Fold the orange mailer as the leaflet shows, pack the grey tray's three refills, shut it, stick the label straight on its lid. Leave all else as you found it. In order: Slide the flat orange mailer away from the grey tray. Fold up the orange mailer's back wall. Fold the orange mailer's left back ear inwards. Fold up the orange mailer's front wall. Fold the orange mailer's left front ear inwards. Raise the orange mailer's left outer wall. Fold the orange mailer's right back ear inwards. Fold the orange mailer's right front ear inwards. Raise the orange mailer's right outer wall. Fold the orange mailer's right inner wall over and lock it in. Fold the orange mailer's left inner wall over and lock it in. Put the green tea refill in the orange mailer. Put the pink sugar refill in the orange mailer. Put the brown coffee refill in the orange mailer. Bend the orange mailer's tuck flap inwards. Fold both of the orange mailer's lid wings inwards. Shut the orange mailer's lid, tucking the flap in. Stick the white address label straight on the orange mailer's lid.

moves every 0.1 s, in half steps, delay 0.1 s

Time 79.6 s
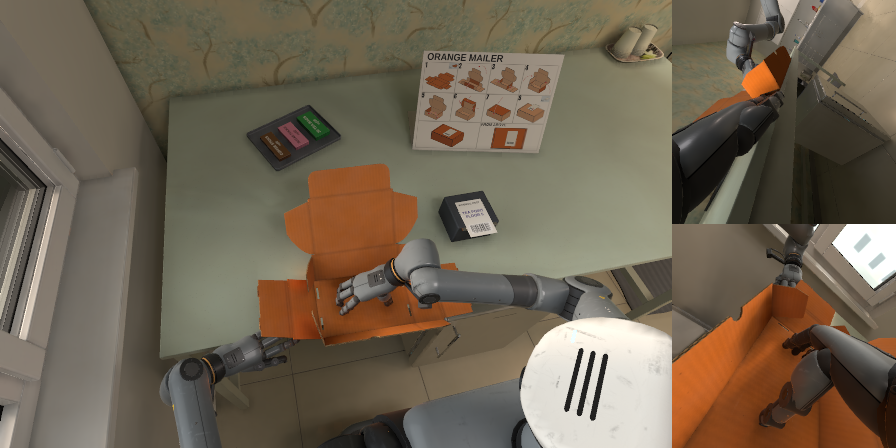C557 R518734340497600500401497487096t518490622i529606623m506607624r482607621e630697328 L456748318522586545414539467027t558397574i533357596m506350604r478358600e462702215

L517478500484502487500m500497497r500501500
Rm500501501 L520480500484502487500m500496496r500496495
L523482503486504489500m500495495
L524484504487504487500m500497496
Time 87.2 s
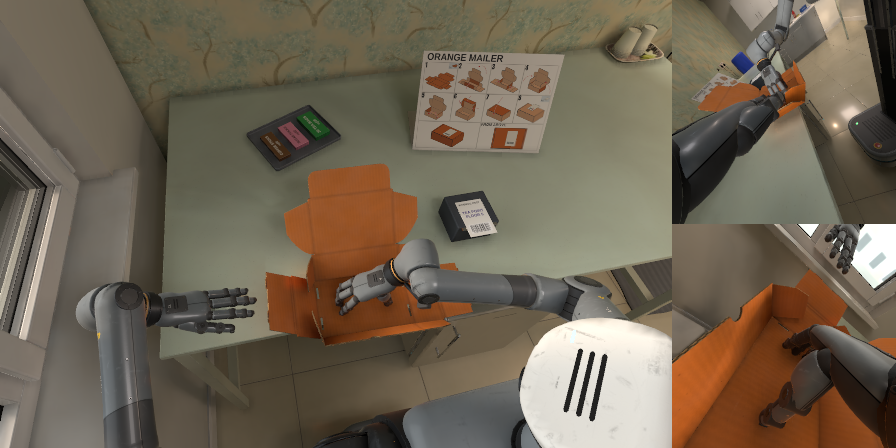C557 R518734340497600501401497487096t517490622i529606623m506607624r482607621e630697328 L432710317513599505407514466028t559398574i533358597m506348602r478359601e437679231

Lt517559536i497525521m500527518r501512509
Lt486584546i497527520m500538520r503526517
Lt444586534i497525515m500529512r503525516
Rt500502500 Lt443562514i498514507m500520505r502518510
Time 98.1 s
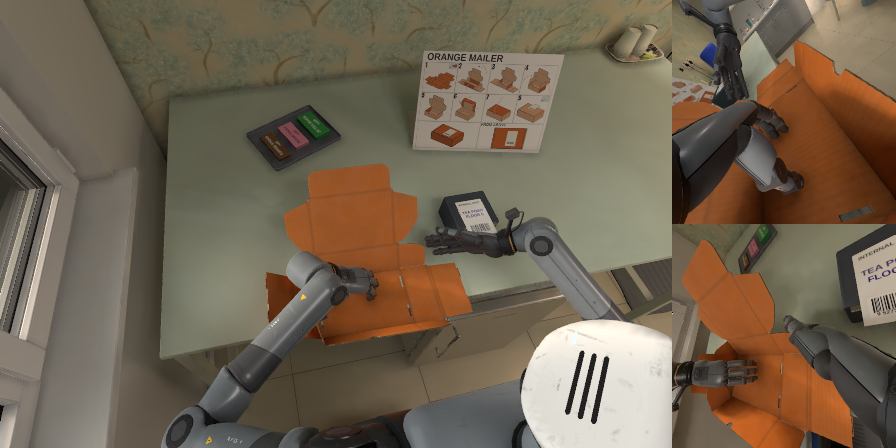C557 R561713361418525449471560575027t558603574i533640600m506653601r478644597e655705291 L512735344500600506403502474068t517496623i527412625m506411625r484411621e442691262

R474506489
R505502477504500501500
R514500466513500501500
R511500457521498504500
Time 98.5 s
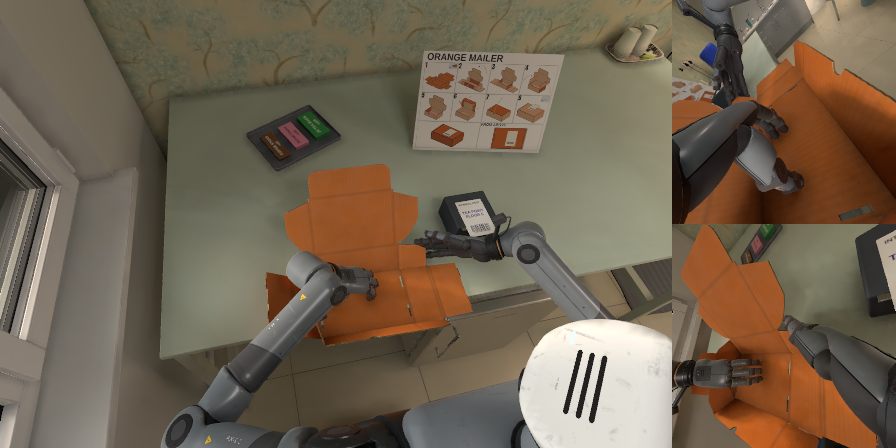C557 R559713356418528450471556578027t558603574i533641599m506653601r478644597e656706287 L512735344500600506403502474068t517496623i527412625m506411625r484411621e442691262

R511502452526492508500
R511506452526484511500i500502497
R514510455523478511500i500503496
R512514459520474511500
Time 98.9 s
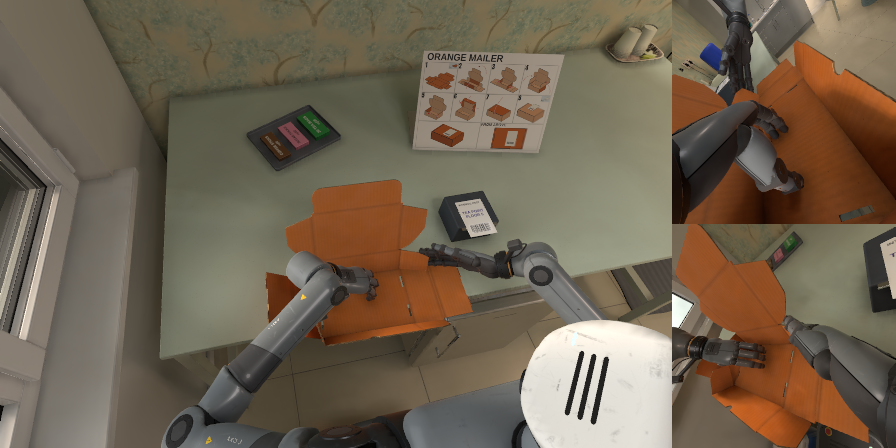C557 R562714346421532448460538583028t558603574i533641599m506653601r478644597e659705274 L512735344500600506403502474068t517496623i527412625m506411625r484411621e442691262

R511518463517472511500i500504495m500499501
R507514470510474507500m500499502
R501504479497474503500
R491498486493480502500m500498503
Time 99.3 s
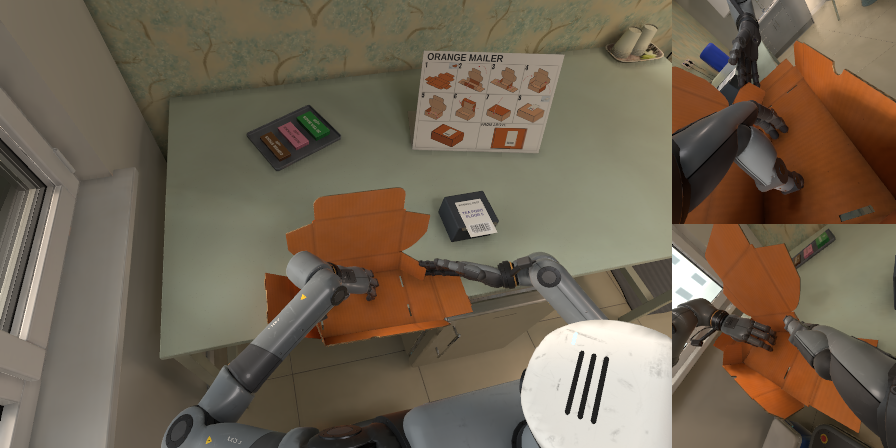C557 R564716338430532436443529577029t558603574i533643597m506655599r478644597e659705273 L512735344500600506403502474068t517496623i527412625m506411625r484411621e442691262

R480500486494490500500i500501499m500497504
R472502483i500502497
R467502485i500499500m500497503
R466502492i500496503m500496505
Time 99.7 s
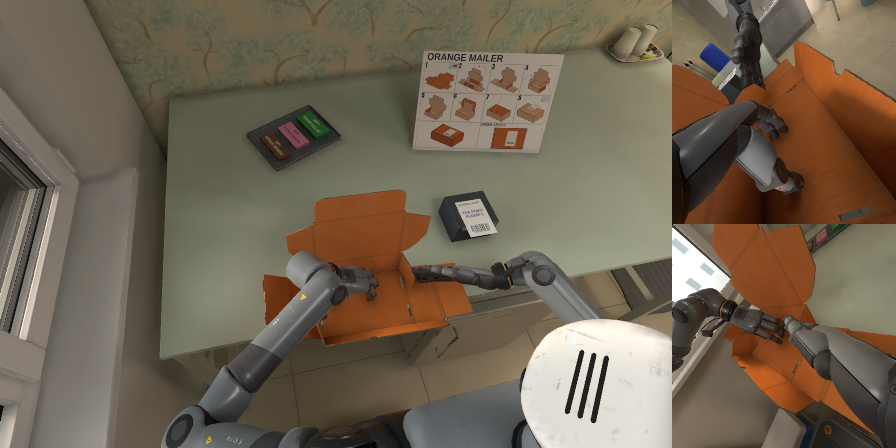C557 R559716334433530432439531573028t558603574i533642597m506653602r478644597e658705275 L512735344500600506403502474068t517496623i527412625m506411625r484411621e442691262

R463502500i500499500
R460504503500502500500i500499500m500498501
R458506503503506500500i501504495m500496504
R458508503506510500500m500501498
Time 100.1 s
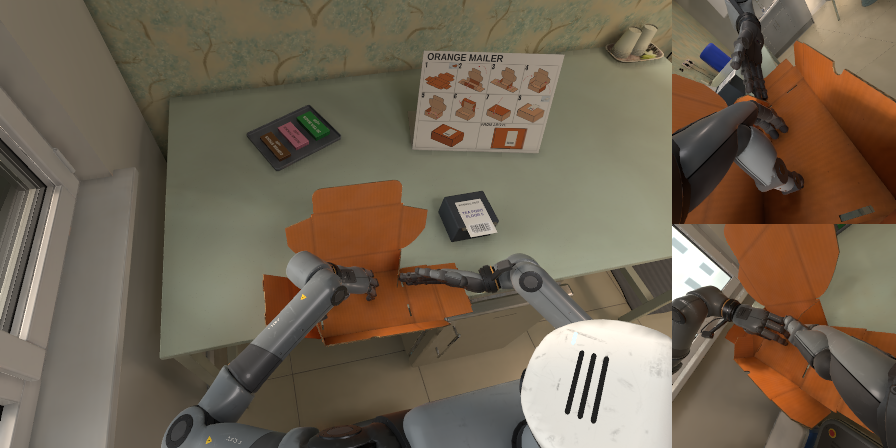C557 R551717333432531434441530575024t558603574i533638603m506648607r478644597e656708277 L512735344500600506403502474068t517496623i527412625m506411625r484411621e442691262

R456510508507514498500m500504494
R456512510507516498500m500506492
R458512515507518498500m500505492
R468510513506514500500m500504492
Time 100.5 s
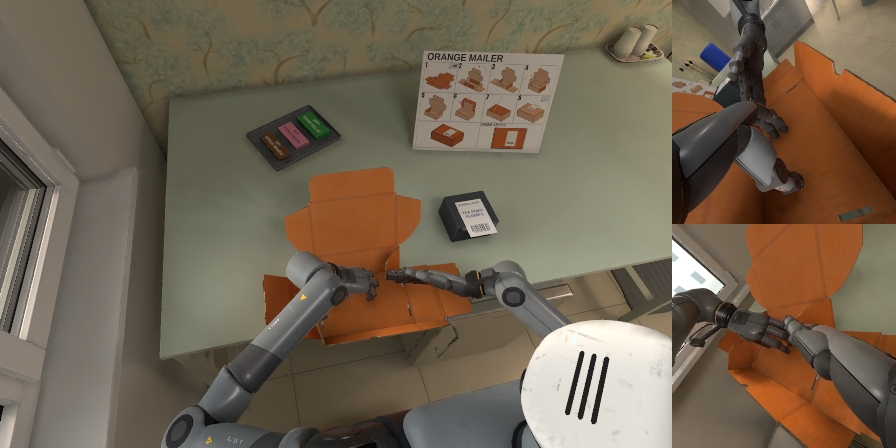C557 R542719335425535444450526583025t558603574i533640601m506650606r478644597e651711275 L512735344500600506403502474068t517496623i527412625m506411625r484411621e442691262

R483506509
Rm500502494
Rm500503494
R523502505500502500500m500502498
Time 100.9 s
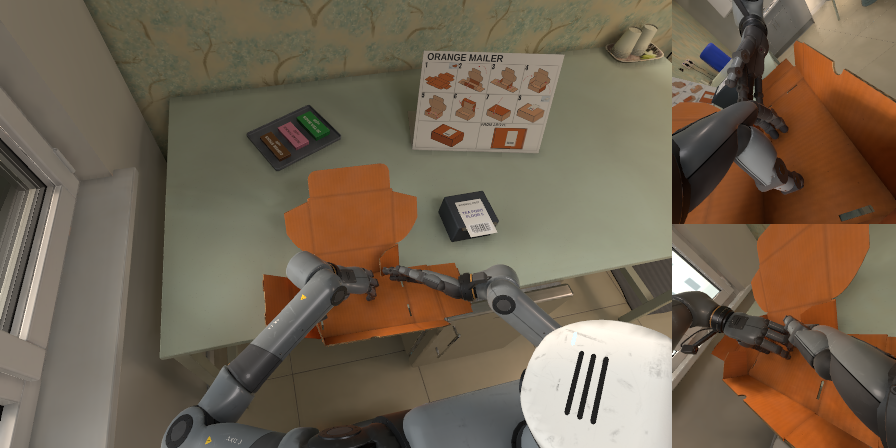C557 R540719336423535446452525584027t558603574i533640601m506653598r478644597e650712275 L512735344500600506403502474068t517496623i527412625m506411625r484411621e442691262

R562500508e532478473
R591496510m500500501e543468464
R599496510m500499502e543464464
R578498509m500500502e531470471
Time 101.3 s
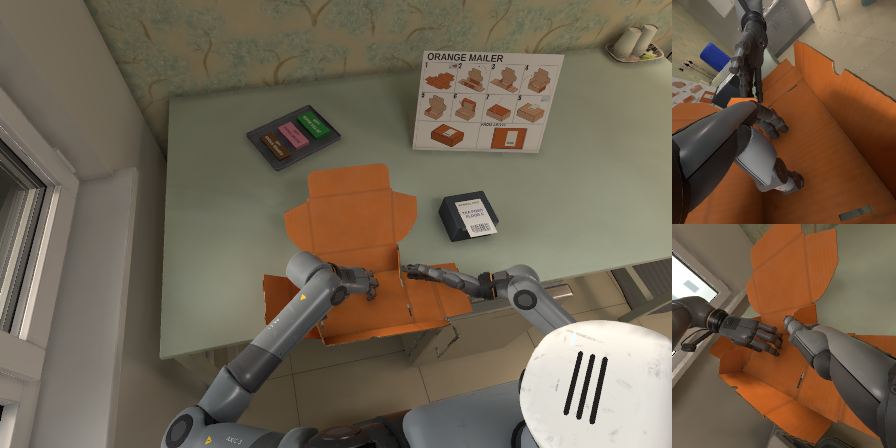C557 R557719337423536447453525585027t558603574i533640601m506654598r478644597e658706268 L512735344500600506403502474068t517496623i527412625m506411625r484411621e442691262

R537498505m500500502
R507500504m500499503
hold
hold
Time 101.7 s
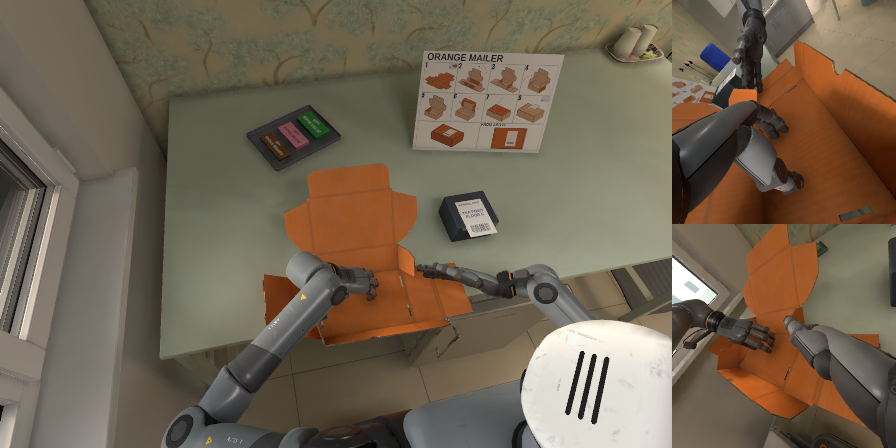C557 R562718337423535447453525585027t558603574i533640600m506654601r478644597e660704266 L512735344500600506403502474068t517496623i527412625m506411625r484411621e442691262

hold
R532498478494494506500
R566494450489490511500
R583492435489488514500
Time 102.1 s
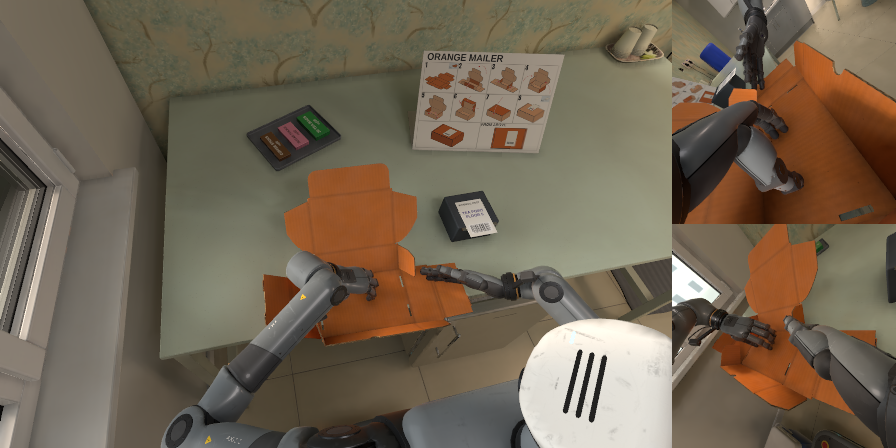C557 R568718332424531443449526582027t558603574i533640600m506653602r478644597e662701260 L512735344500600506403502474068t517496623i527412625m506411625r484411621e442691262

R581492431487488516500
R571496430486486514500
R560502424486486514500
R534512419485486516500
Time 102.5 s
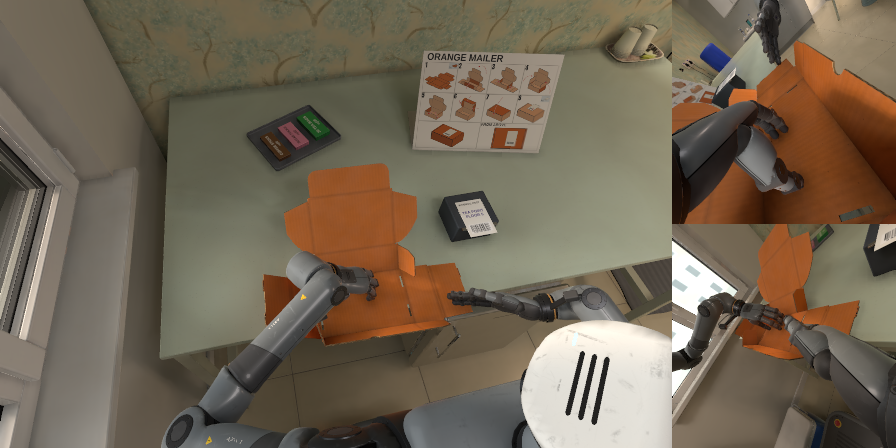C557 R584716316427518434440527575027t558603574i533640600m506653602r478644597e663693244 L512735344500600506403502474068t517496623i527412625m506411625r484411621e442691262

R505522418485484516500
R464532440486484517500i500499500
R439536468486486514500i500503496
R456522499492492509500
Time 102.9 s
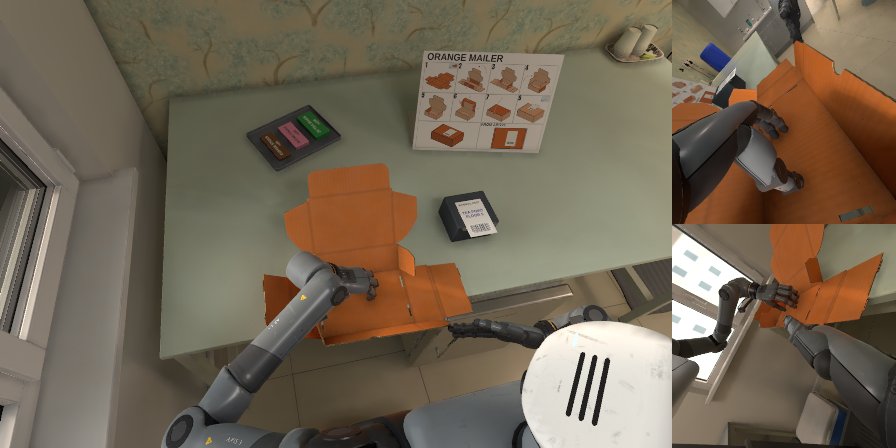C557 R580722302433502426429527565026t558603574i533638602m506653602r478644597e660694240 L512735344500600506403502474068t516496623i527412625m506411625r484411621e442691262

R490500521
R505484532499500499500
R502480538
R498482542496500499500i500504495
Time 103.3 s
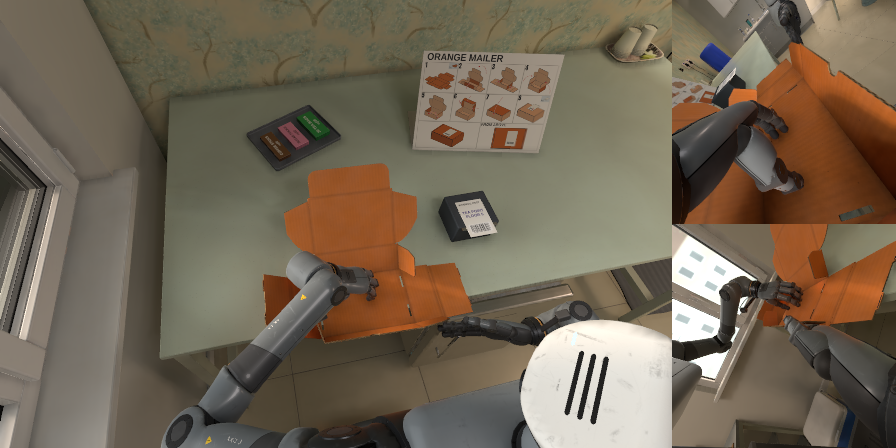C557 R578720307434500425428527564027t558603574i533639601m506653602r478644597e660697245 L512735344500600506403502474068t516496623i527412625m506411625r484411621e442691262

R493484544493502502500i501504494
R488486544493502502500i501504494
R484490545494502500500i501504493
R479494544493502499500i500504494
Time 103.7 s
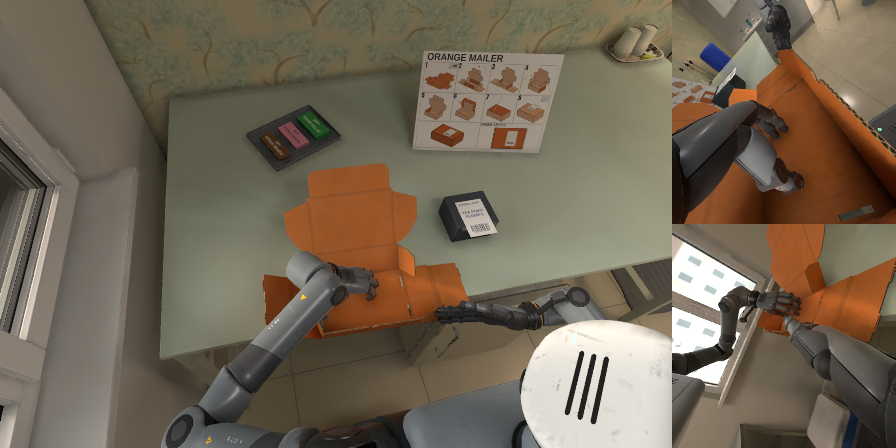C557 R576716315433497425428530563027t558603574i533641599m506652603r478644597e660700253 L512735344500600506403502474068t516496623i527412625m506411625r484411621e442691262

R478498540493502499500i500500499m500501498
R475498534494502500500
R472496529493504502500
R468494522493502502500i500503496m500503497
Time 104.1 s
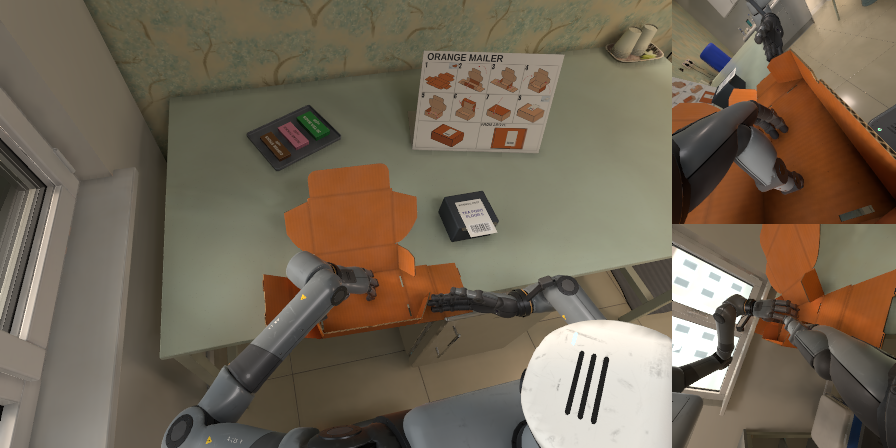C557 R571715322432493427429533562026t558603574i533639601m506652603r478644597e659704260 L512735344500600506403502474068t516496623i527412625m506411625r484411621e442691262

R466494517494502500500m500502498
R465496513494502500500m500502498
R463498509493502499500
R463498506493500499500
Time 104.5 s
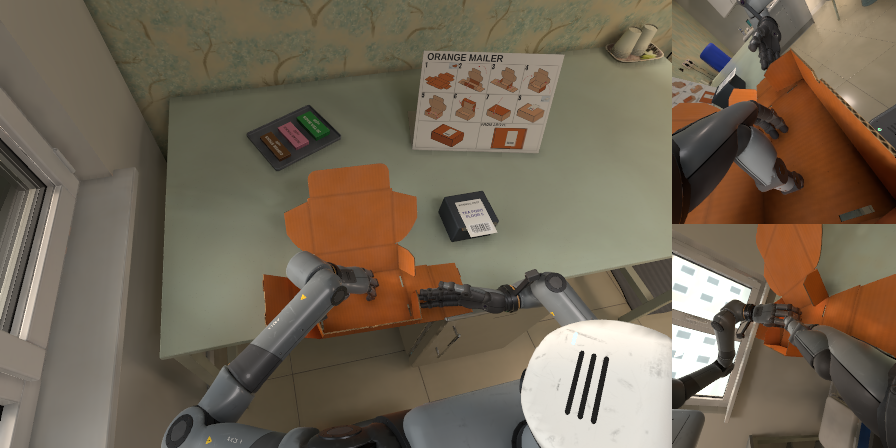C557 R564714324432490428430536561027t558603574i533640600m506654600r478644597e657706264 L512735344500600506403502474068t516496623i527412625m506411625r484411621e442691262

R466498503494496500500
R473498505494488500500
R479500505494478500500m500499500
R483500506494472500500
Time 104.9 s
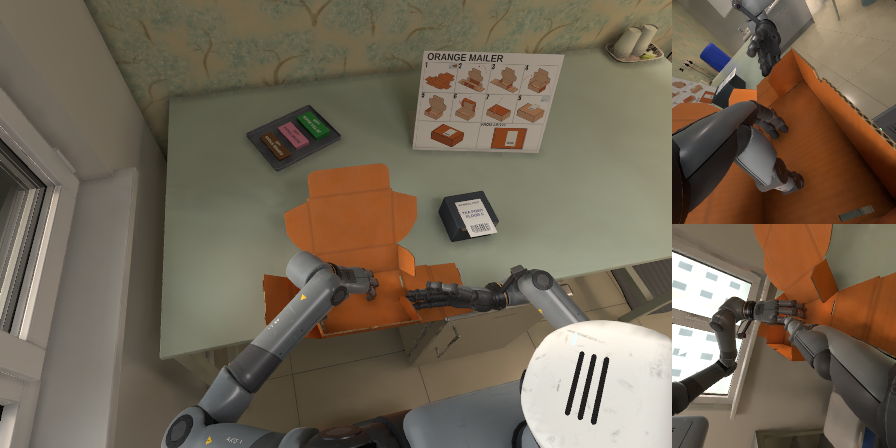C557 R559713324438487423425539553027t558603574i533640600m506654600r478644597e655708271 L512735344500600506403502474068t516496623i527412625m506411625r484411621e442691262

R486502503497472500500m500499501
R489504497499472499500m500499501
R491504494500474500500m500500501
R494502497500482500500i500499500
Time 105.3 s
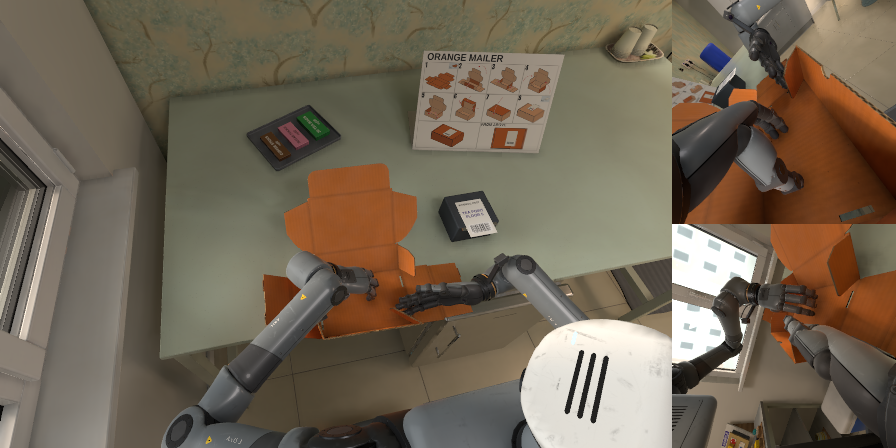C557 R557714322455486412416540537027t558603574i533640600m506653601r478644597e653709282 L512735344500600506403502474068t516496623i527412625m506411625r484411621e442691262

R496502501i500503496
hold
R504500504
R538498507
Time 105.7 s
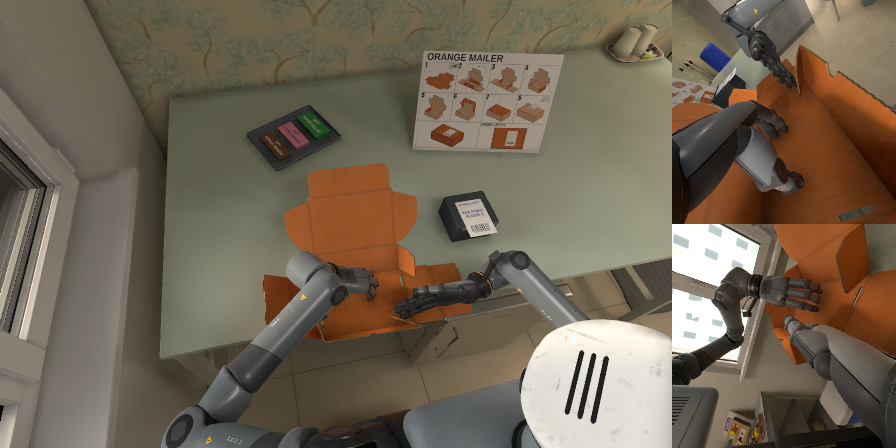C557 R557714322458486411415539534027t558603574i533640600m506653601r478644597e652709284 L512735344500600506403502474068t516496623i527412625m506411625r484411621e442691262

R575496512
R595496514
R592494514i500499500
R557496511i500503496
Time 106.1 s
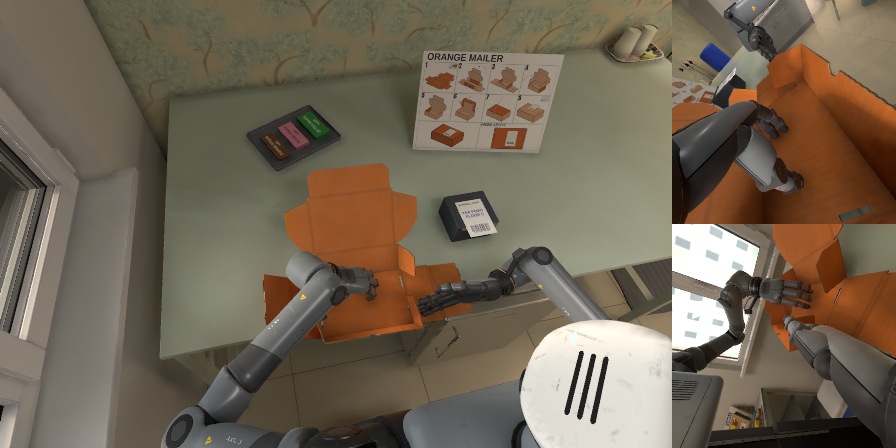C557 R575712324457486411415540535027t558603574i533639601m506653601r478644597e659704279 L512735344500600506403502474068t516496623i527412625m506411625r484411621e442691262

R518500507
hold
hold
hold
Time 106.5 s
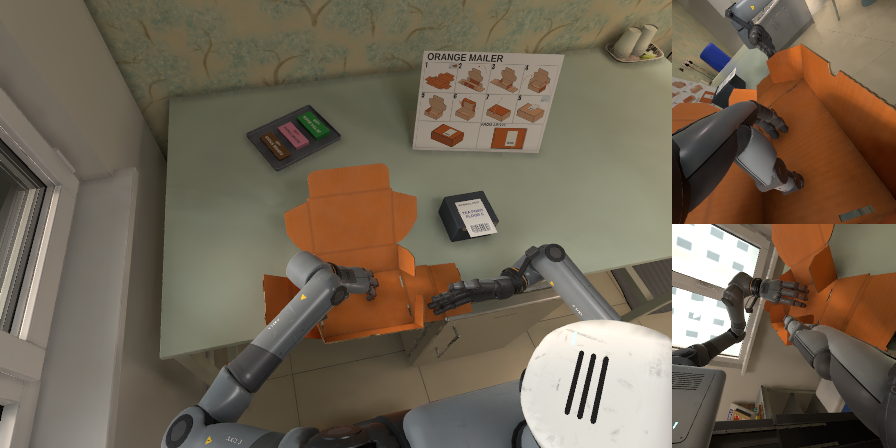C557 R577712325458486410415540534027t558603574i533640600m506653601r478644597e660704279 L512735344500600506403502474068t516496623i527412625m506411625r484411621e442691262

Ri500499500
R501504496507500501500i500503496
R505506483523502503500
R510510473534504502500e505498455
R510514470537504502500
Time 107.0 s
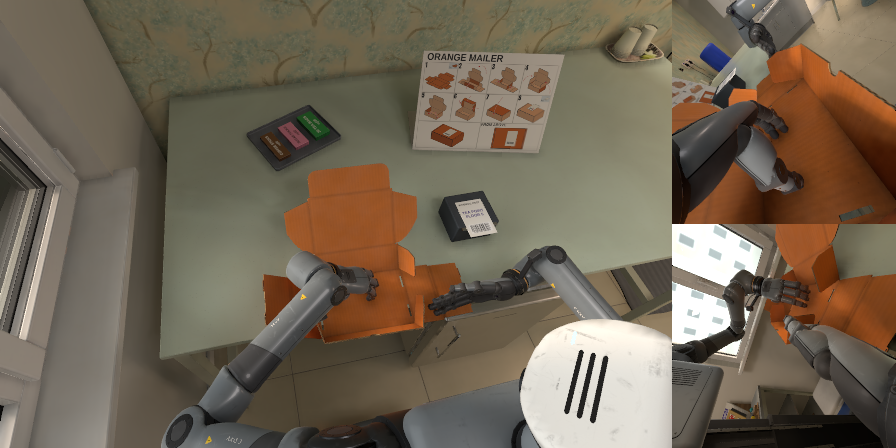C557 R578713322457495410415535539027t558603574i533640600m506653601r478644597e661703274 L512735344500600506403502474068t517496623i527412625m506411625r484411621e442691262

R510514470535504504500i500499500
R508516472535502504500
R508518474538502504500i500503496
R508520477538502504500
